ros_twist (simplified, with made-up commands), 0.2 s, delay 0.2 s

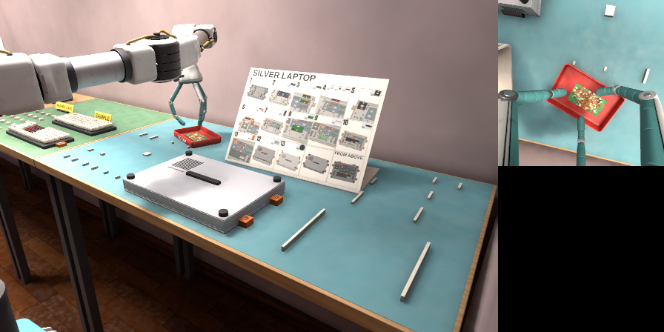R 730 -153 63, -4 -9 -100, 43 90 -9, 65, tips 0 -38 190, 34 20 191, -34 20 190. Base. Camera -229 -952 418, 79 48 -39, 51 -86 -1

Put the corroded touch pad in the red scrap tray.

twist: {linear: {x: -0.045, y: 0.007, z: 0.028}, angular: {x: 0.11, y: -0.05, z: 0.00}}
gripper: {position: 0.065}
thumb: {thumb_x: 0.000, thumb_y: 0.000, thumb_z: 0.000}
index: {index_x: 0.000, index_y: 0.000, index_z: 0.000}
middle: {middle_x: 0.000, middle_y: 0.000, middle_z: 0.000}
cmd_vel: {linear: {x: 0.000, y: 0.000}, angular: {z: 0.00}}
